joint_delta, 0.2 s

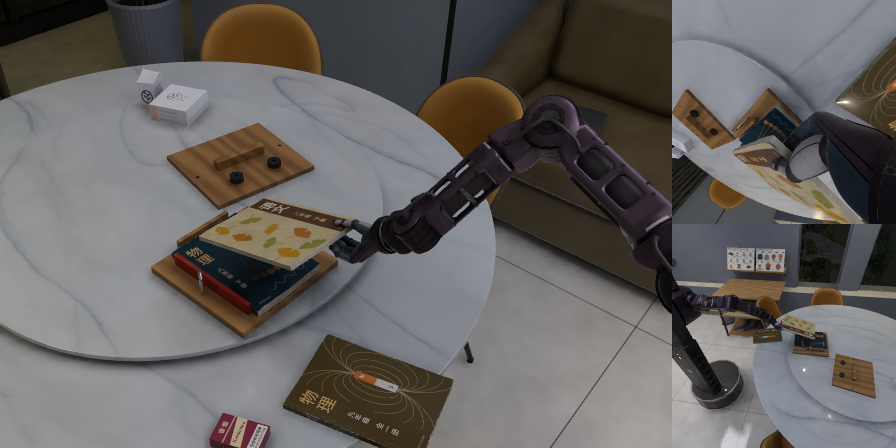R joints 30 111 -71 98 33 -46 -67, 259 -717 197, 26 -97 0, 0 0 -100, 4, tips 13 32 104, 14 48 104, 3 49 105, -11 48 101, -22 45 91. Torso joints 658. Base. Camera 862 78 1020, -47 -62 -63, -81 59 2

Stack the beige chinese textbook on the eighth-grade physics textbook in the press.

R503505482495479524515496t506535477i503484493m501488494r501498499l500500500 B500500500
